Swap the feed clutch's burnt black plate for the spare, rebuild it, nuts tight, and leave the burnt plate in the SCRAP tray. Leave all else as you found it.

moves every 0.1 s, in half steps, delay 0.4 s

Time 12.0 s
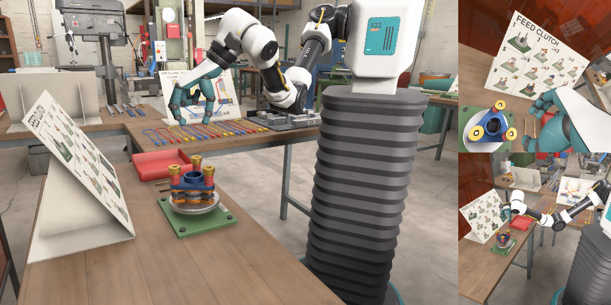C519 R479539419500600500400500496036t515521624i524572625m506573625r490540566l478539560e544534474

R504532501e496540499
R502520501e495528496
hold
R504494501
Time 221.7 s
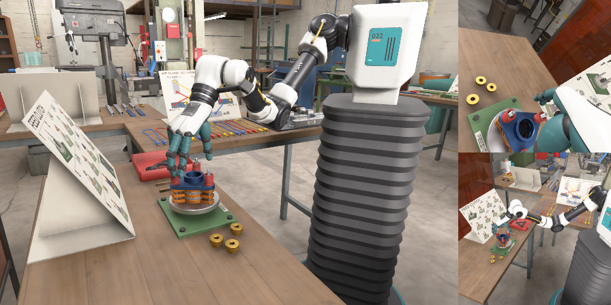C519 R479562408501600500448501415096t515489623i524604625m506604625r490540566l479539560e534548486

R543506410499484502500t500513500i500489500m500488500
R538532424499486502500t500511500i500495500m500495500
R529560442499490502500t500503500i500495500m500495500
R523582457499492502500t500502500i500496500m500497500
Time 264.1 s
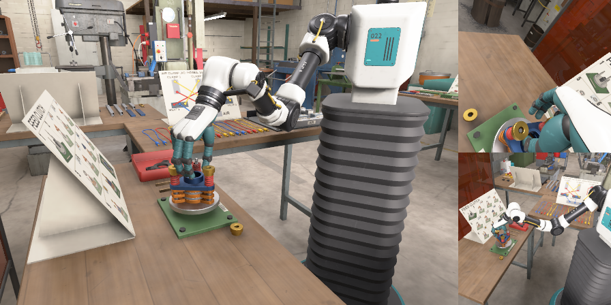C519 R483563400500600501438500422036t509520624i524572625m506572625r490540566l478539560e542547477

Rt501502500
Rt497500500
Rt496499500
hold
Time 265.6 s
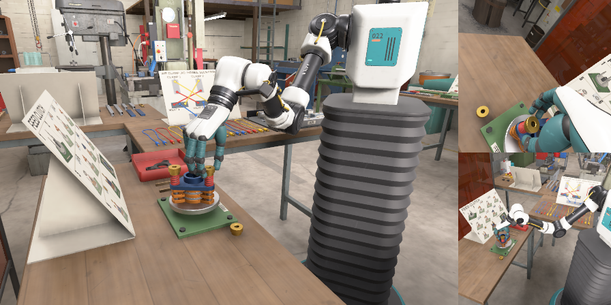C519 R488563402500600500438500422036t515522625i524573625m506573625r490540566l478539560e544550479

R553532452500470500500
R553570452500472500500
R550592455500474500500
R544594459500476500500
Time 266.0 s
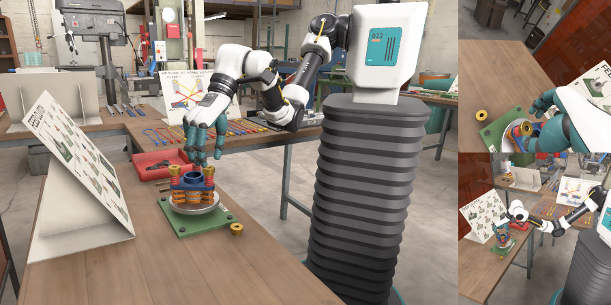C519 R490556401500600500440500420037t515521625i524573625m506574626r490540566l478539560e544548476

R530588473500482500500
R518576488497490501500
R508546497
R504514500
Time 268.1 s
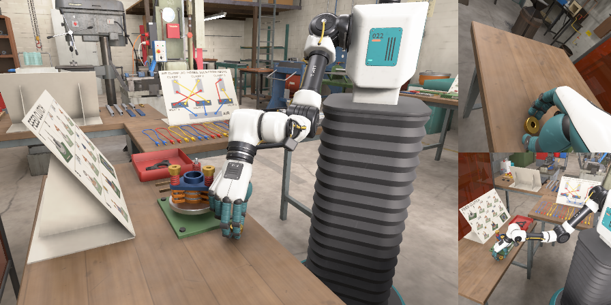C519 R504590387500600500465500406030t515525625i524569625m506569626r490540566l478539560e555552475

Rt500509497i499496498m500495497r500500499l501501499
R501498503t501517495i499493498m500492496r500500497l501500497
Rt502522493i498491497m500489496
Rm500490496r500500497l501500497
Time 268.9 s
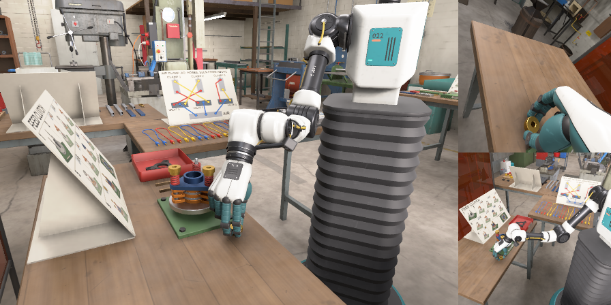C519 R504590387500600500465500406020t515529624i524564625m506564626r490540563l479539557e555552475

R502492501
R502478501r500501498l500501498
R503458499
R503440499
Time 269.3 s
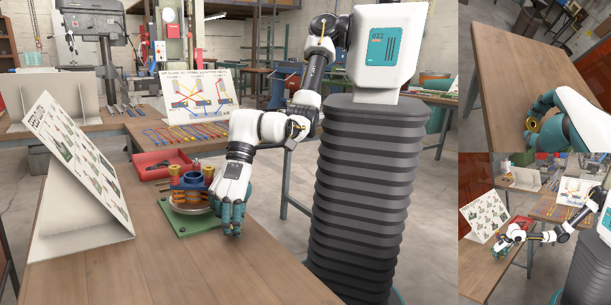C519 R504590387500600500465500406020t515529624i524564625m507564626r490540560l479539554e555552475

R503428503r499501499l500501499
R494414517502494501500
R483404528500488500500
R472400539500484500500r500501499l500501499
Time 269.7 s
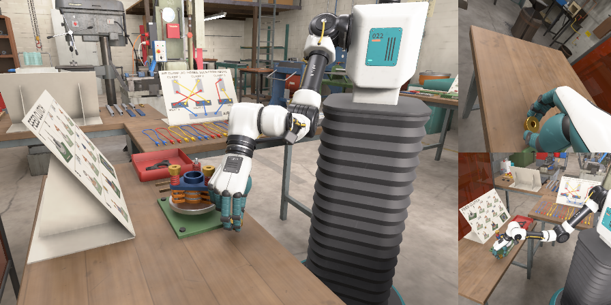C519 R503585387500600500465500406020t515529624i524564625m507564626r491540558l479540552e555552474

R467404547500482500500
R457416561500476500500
R450436573501470498500r500502499
R442466585503466499500
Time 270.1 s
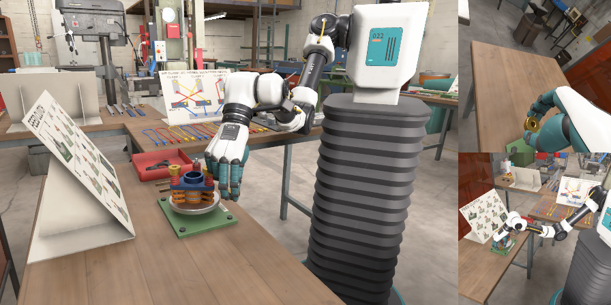C519 R501568390500600500470500405020t515529624i524564625m507564626r490541557l478541551e551550474

R438490590500464500500
R442516585500466500500
R451528571501470498500
R473522543501482498500
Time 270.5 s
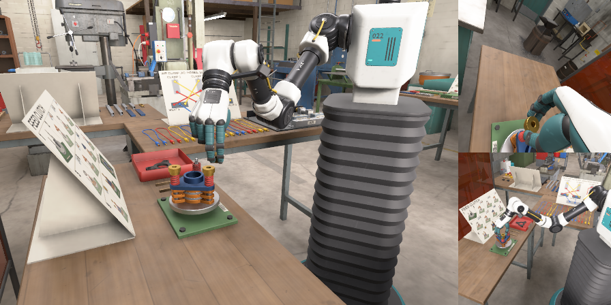C519 R492553403500600500488500401020t515529624i524564625m507564626r490543556l478542551e536545481

hold
hold
hold
R502500501
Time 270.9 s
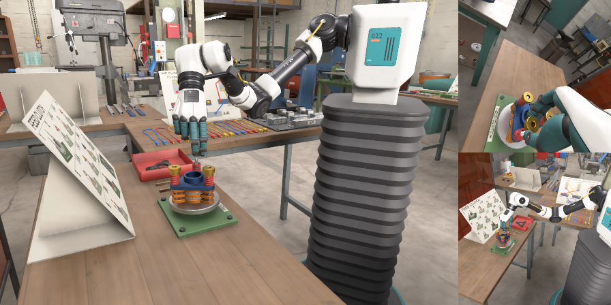C519 R480557419500600500510500401020t515529624i524564625m507564626r490543555l478542551e520541499

R499506502
R500510500
R502510501
R504510500
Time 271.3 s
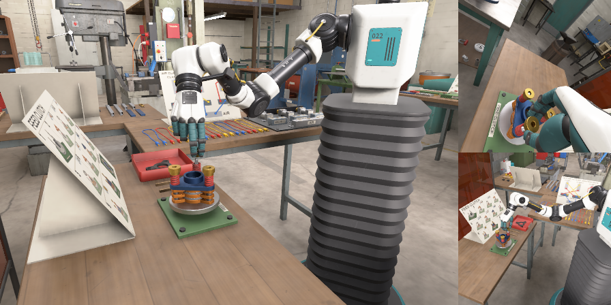C519 R480558419500600500511500401020t515529624i524564625m507564626r490543555l478542551e519540502

R504508501499504502500
R504504501500528500500
R504498501500556500500
R504498501500570500500
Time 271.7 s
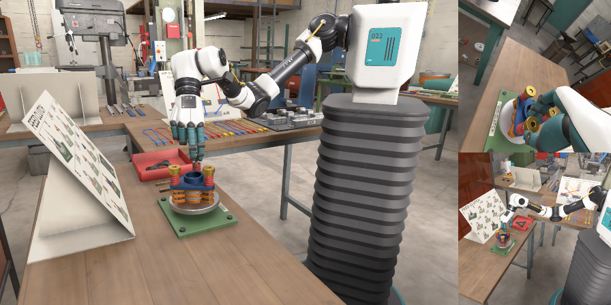C519 R480560419500600500511500401020t515529624i524564625m507564626r490543555l478542551e519541502

R504498501500574500500
R503498499500574500500
R503498499502570501500
R504498501502546501500t504521493i498491497m499489495
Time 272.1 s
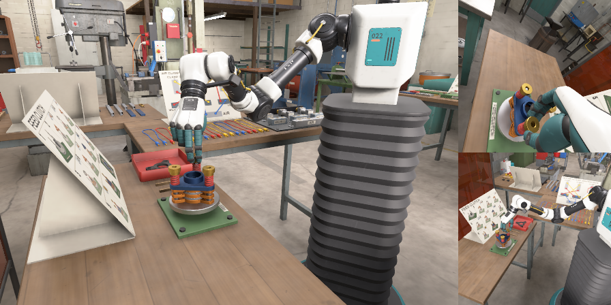C519 R480561419500600500486500401020t515529624i524564625m507564626r490543555l478542551e522544503

hold
hold
hold
Rt501510497i499495499m500495498
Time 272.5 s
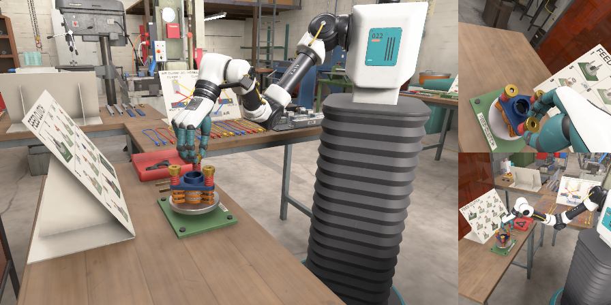C519 R480561419501600500441500420020t515529624i524563625m507564626r490543555l478542551e530551499

Rt499500500i500499500m500500501
Rt499498500i500502500m500502500
Rt500496500i500504500m500504500
Rt500493500i500508500m500508499r500499502l500499501
Rt500493500i500508500m500508499r500496504l501497503
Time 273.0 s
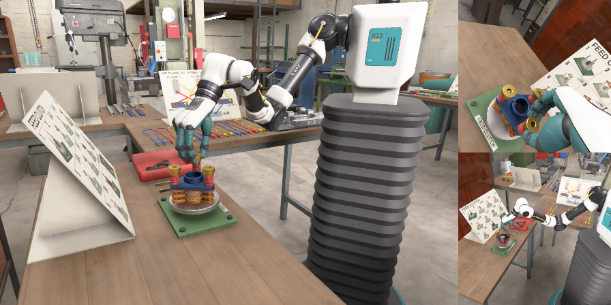C519 R480562419500600500438500422020t516529624i524564625m506564625r490543555l478542551e532551497

Rt499496500i500504500m500505500r500499505l501498505
Rm500501500r500499503
Rr500500506l500500502
Rm500499500l500501503
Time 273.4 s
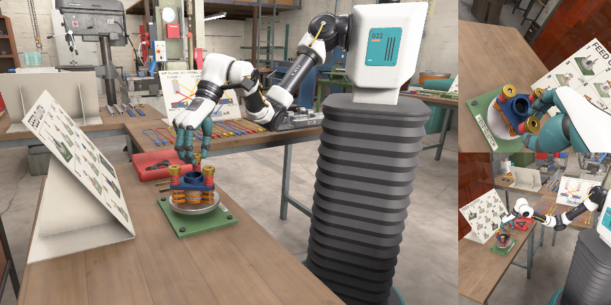C519 R480562419501600500438501422032t516524624i524570625m506570625r490543556l478541551e532551497

Rr500499505l500500503
Rr500500502
R502494501499500502500
Rl500500501
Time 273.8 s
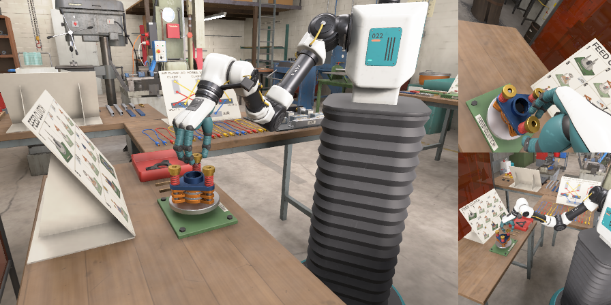C519 R480562419501600500438501422037t515521624i524573625m506573625r490540563l478539556e532551497

hold
hold
R471496502
R449496500
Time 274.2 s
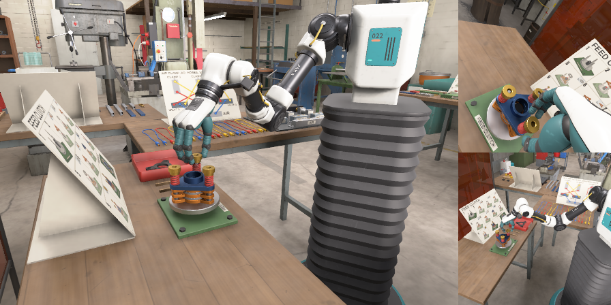C519 R480561419500600500438500422037t515521624i524573625m506573625r490540566l478539558e532551497

R473496487
R522496472
R553496463
R561496464t506502500
R572496491t513507500
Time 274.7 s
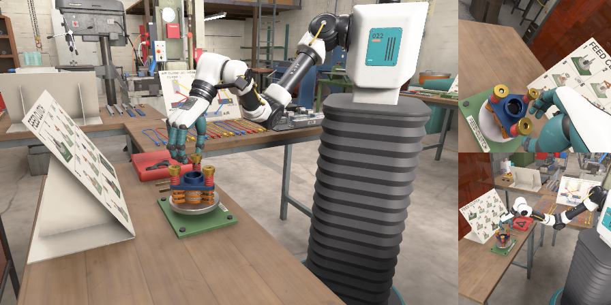C519 R474561419500600500438500422037t515521624i524572625m506573625r490540566l478540559e529549497

R566496528t511511500
R520498555t502503500
R466498560t499500500
R437498557t497498500
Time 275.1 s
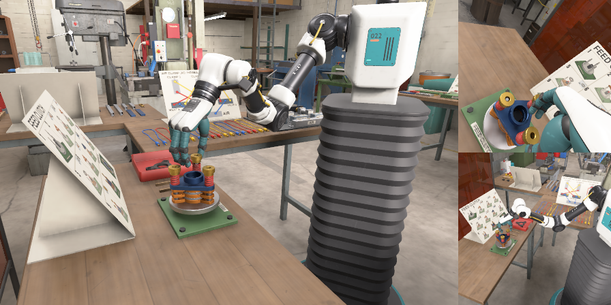C519 R480562414500600500438500421044t508513624i524572625m506573625r490540566l478540559e535551490

R431500553m498492499
R441500509i498494499m498490498
R460498459i498492499m499497499
R502494434i500498500m499500500
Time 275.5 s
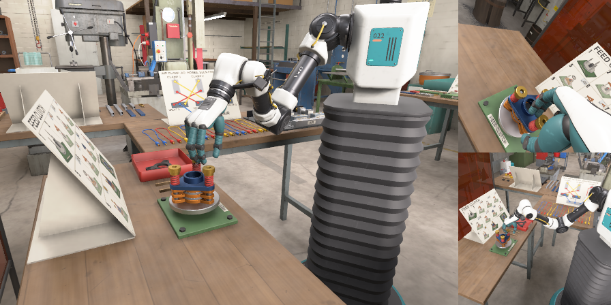C519 R485561420500600499439499421038t517523624i524572625m509579627r490540566l478540559e535554500

R537496443m500501500
R553496456i500501500
R557496464t506503500
R567496494t512509500
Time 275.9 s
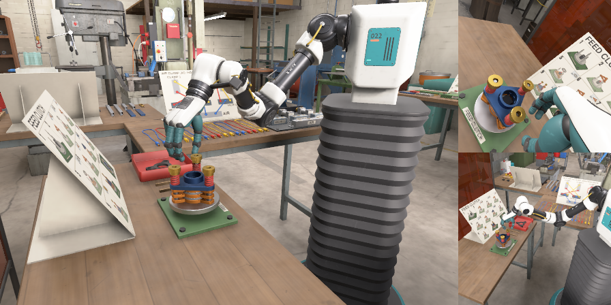C519 R472562423500600500438500422036t515521624i524572625m506571625r490540566l478540559e527549501

R563498531t508509500
R518498554t501502500
R469496559t499500500
R440496556
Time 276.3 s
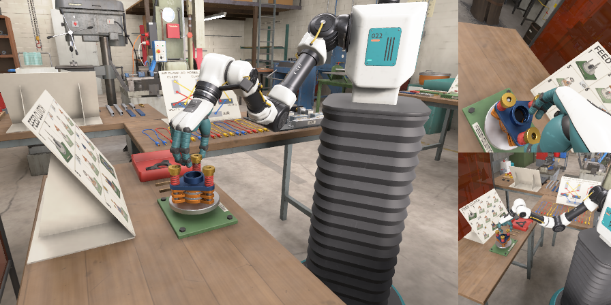C519 R480562414500600500438500421042t511515624i524572625m506572625r490540566l478540559e535551490

R428500554t499499500
R437500512m498489498
R459498461i499491499m500497499
R502494434i500498500m501500500
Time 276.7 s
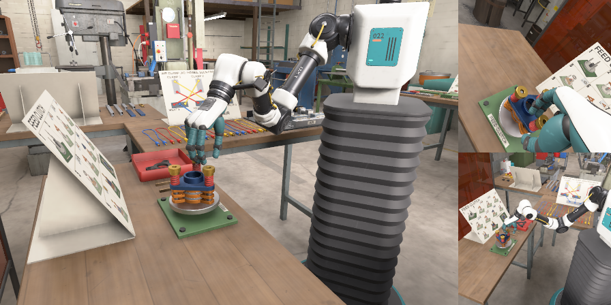C519 R486561420500600499439499421038t516522624i523572625m508579626r490540566l478540559e535554499

R536494441
R552496454i500501500
R557496464i500501500m500501500
R567496494t511509500
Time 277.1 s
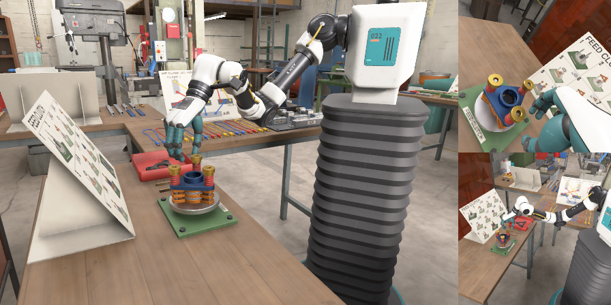C519 R472562423500600500438500422035t515521624i524572625m506571625r490540566l478540559e527549502

R561496532t506508500
R518498554t501502500
R467496558t499500500
R438496555
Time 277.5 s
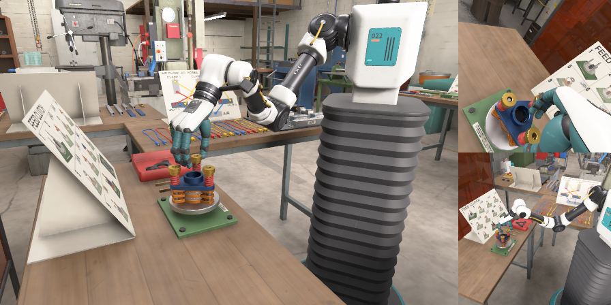C519 R481562414500600500438500421042t512515624i524572625m507572625r490540566l478540559e536551490

R431500553t499499500m498492499
R440500511m498489498
R460496459i498491499m499497500
R500494434i500498500m499500500
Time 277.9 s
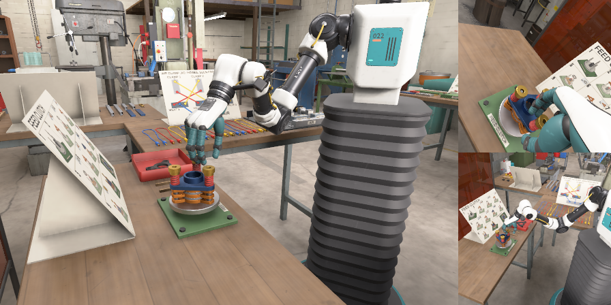C519 R485562420500600499439499421039t516522624i524572625m509580626r490540566l478540559e535554500

R535496443
R551496455m500501500
R557496464
R565496493t511509500
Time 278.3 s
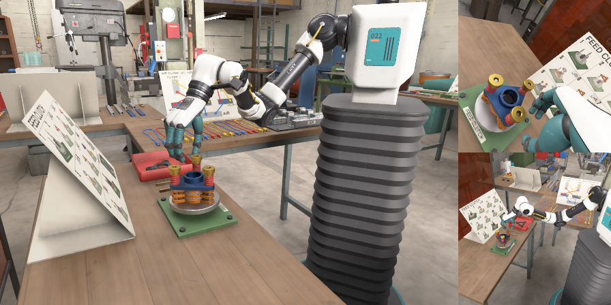C519 R472562423500600500438500422035t515521624i524572625m506571625r490540566l478540559e528549501

R561496530t507509500
R518498554t501502500
R471496553
R453498523
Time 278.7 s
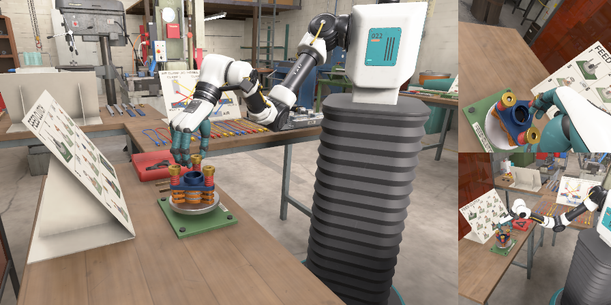C519 R480562414500600500438500421042t511515624i524572625m506572625r490540566l478540559e536551490

R458500497t499499500m498493499
R480500486m499491498
Rm500497500
Rm500499500
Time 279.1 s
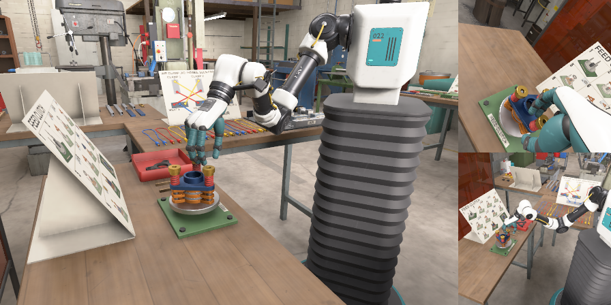C519 R486562420500600499439499421038t516522624i524572625m508579626r490540566l478540559e535554499

Rm500501500
R497494501m500501500
R469496503
R448496501
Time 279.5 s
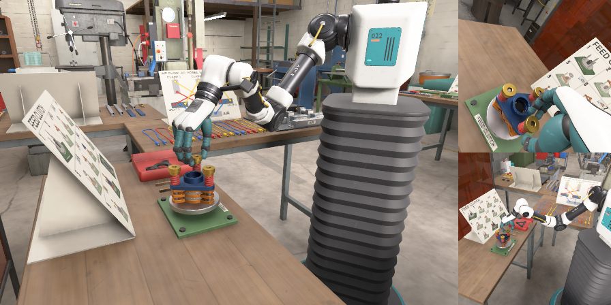C519 R479563419500600500438500422035t515522624i524572625m506571625r490540566l478540559e533552498

R477496487
R522496470
R554496461
R561496464
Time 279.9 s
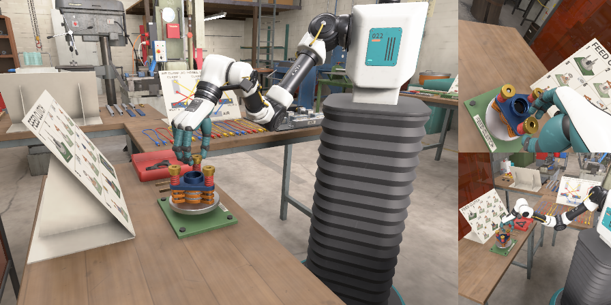C519 R477562419500600500438500422036t515521624i524572625m506572625r490540566l478540559e531551498

R572494491t513507501
R566496530t511510500
R520498555t502503500
R466498560t499500500
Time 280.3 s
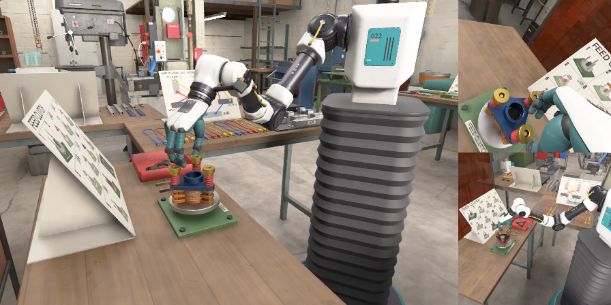C519 R477563416500600501438501422042t504515624i524572625m506572625r490540566l478540559e533550492

R437496557
R430500554
R440500511m498490498
R460498459i498492499m500498500
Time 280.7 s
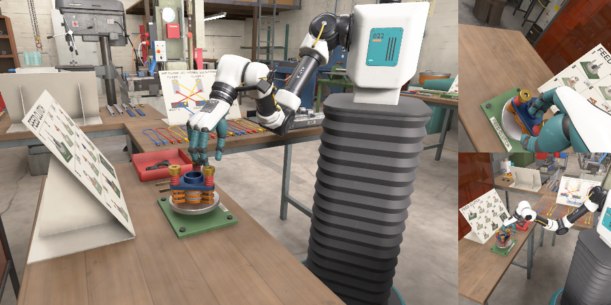C519 R488562418499600500438500422035t518522624i524572625m506572625r490540566l478540559e538555496

R500494434i499498500
R535496443i499500500
R553496456i500501500
R559496465
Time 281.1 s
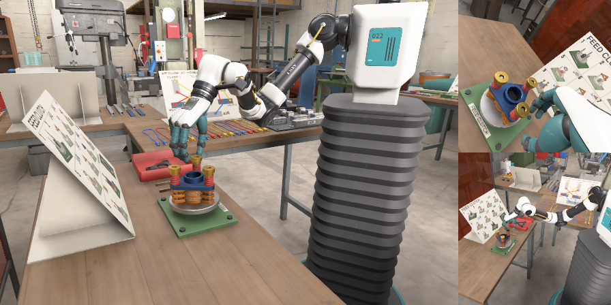C519 R474563426500600500438500422036t516522625i524573625m506572625r490540566l478540559e527550507

R567496494t512508500
R563498531t508509499
R520498555t501502500
R469496559
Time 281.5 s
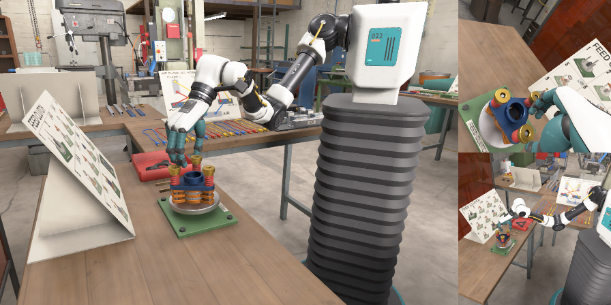C519 R477562416500600501438501422043t505514624i523572625m507572625r490540566l478540559e533550493

R438496555
R428500554
R438500511t499500500m497489498
R460498459i498492499m499497499
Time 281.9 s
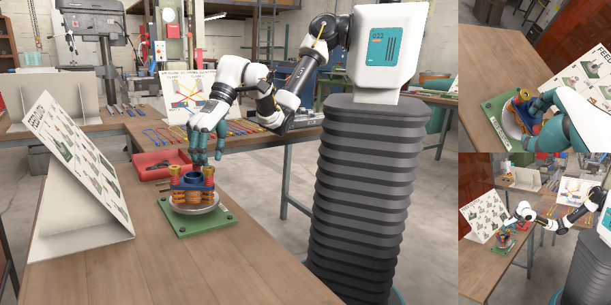C519 R488563419499600500438500422035t517522624i524572625m507572625r490540566l478540559e538555497

R502494434i500498500m500500499
R535496443m501501500
R551496455
R557496464t507502500
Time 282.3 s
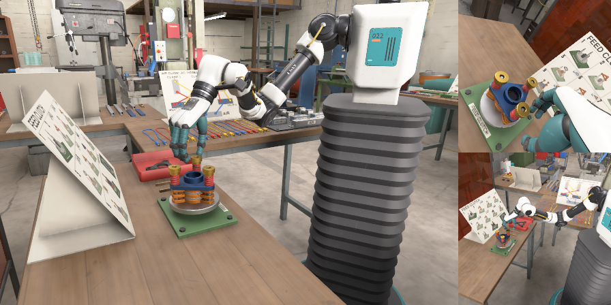C519 R474563426500600500438500422036t516522625i524574625m506572626r490540566l478540559e527550506

R567494494t513508500
R563496531t510510499
R520498555t502502500
R469498559t499500500
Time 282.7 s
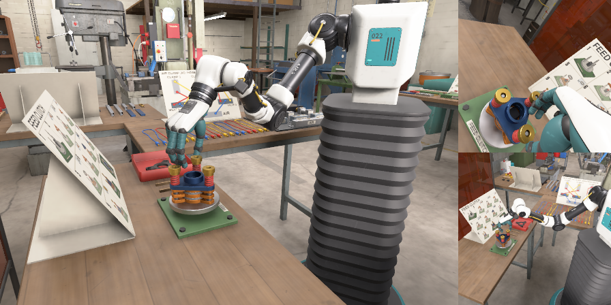C519 R477563416500600501438501422042t504515624i524572625m507572625r490540566l478540559e533550493

R438496555
R432500553t498499500
R465500512i498498500m497488498
R507500464i496490499m499496499
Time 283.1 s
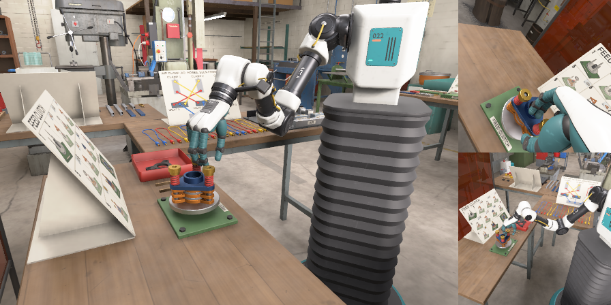C519 R488563418499600500438500422034t518523624i524572625m507572625r490540566l478540559e538555497

R526494450m499500500
Rm500501500
Ri501500500
Ri501501500
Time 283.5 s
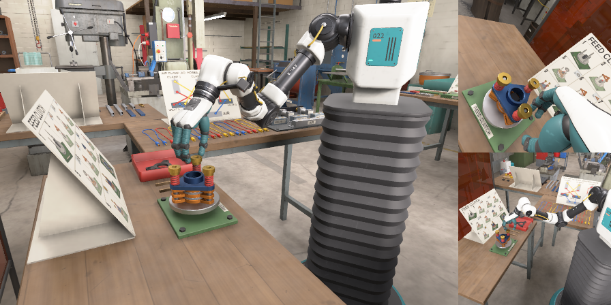C519 R477563426500600500438500421037t515521624i524575626m507572625r490540566l478540559e528551507

hold
Ri500501500
R502498501
hold
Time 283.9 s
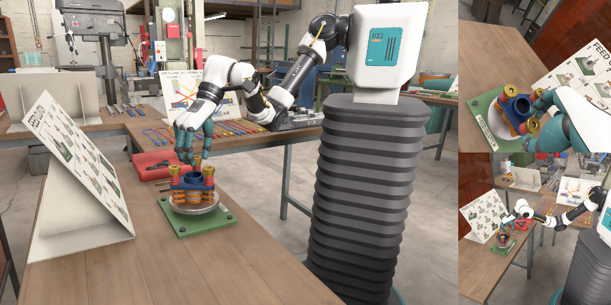C519 R480563419500600500438500422035t515521624i523571625m506572625r490540566l478540559e533552498

R502496501
hold
hold
R502468501t500499500i500501500m500501500
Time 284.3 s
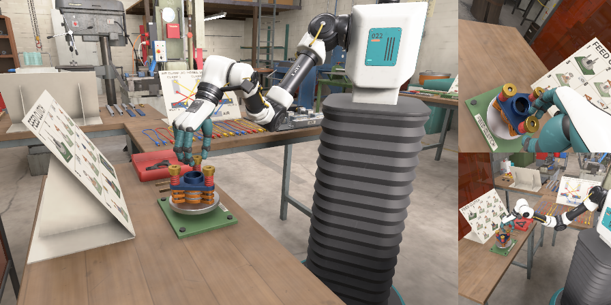C519 R479563420500600500438500422036t515521624i524572625m506572625r490540566l478540559e533552498

R502442501500498500500
R500440496502486505500
R501462492505474508500
R499480491507466509500
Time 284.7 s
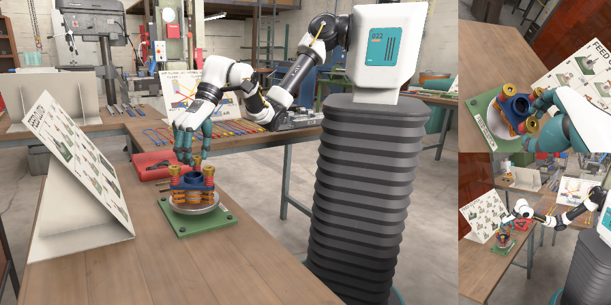C519 R479563419500600500438500422036t515521624i524572625m506572625r490540566l478540559e533552498

R497488490505462510500
R497494490505462510500
R497496490504462512500
R499496491504462512500
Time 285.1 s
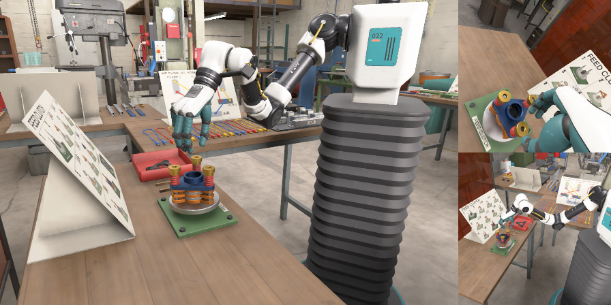C519 R479554419497600502445500416038t515520624i524573625m506573625r490540566l478540559e530548495

R499496491502462511500
R499498491502464511500
R497498492501464513500
R498498493499462513500
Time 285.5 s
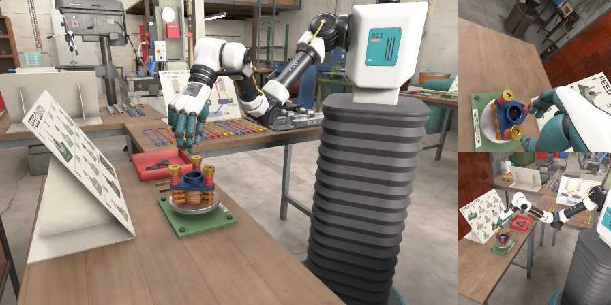C519 R477553417489599504469500405038t515520624i524573625m506573625r490540566l478540559e527546494

R498498493498462512500
R498498493498464512500
R497496492498464512500
R497496492498462512500
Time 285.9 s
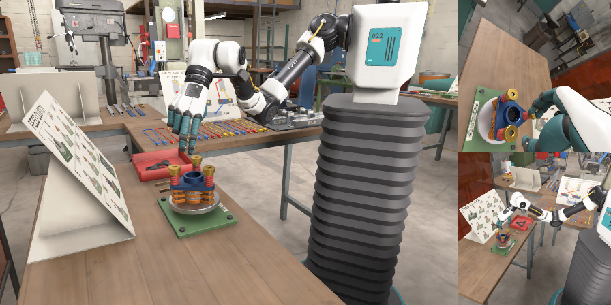C519 R476553414479598501496501400038t515520624i524573625m506573625r490540566l478540559e525544494

R498498495496462511500
R498498495494462510500
R496498494493462512500
R497498492493464512500
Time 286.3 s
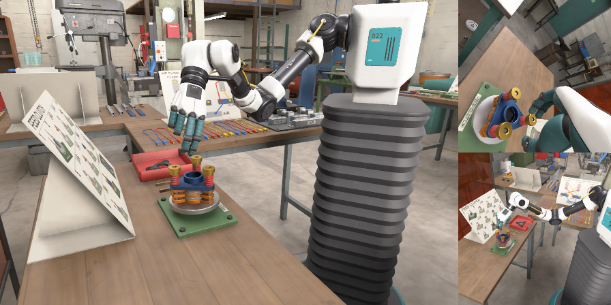C519 R475553412471596494522500403038t515520624i524573625m506573625r490540566l478540559e523542495

R498498495494464510500
R496498494492462510500
R496498494492462510500
R496498494491464507500
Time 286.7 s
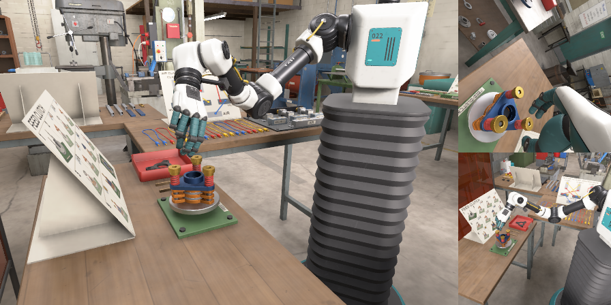C519 R473553411467593482548500412038t515520624i524573625m506573625r490540566l478540559e520540496

R495498496491462507500
R495498496491462507500
R496498494489462506500
R494498493489464506500
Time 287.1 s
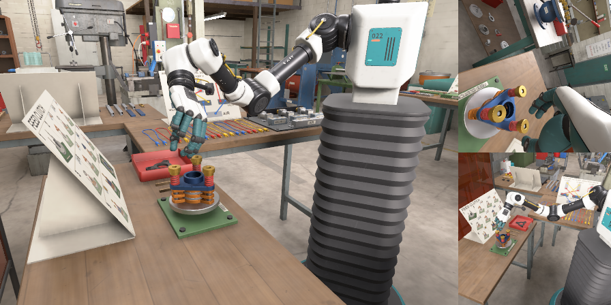C519 R472554408467589468569500428038t515520624i524573625m506573625r490540566l478540559e518537495

R493498495489464506500
R494504493489462506500
R494512493490464505500
R499524497493478502500
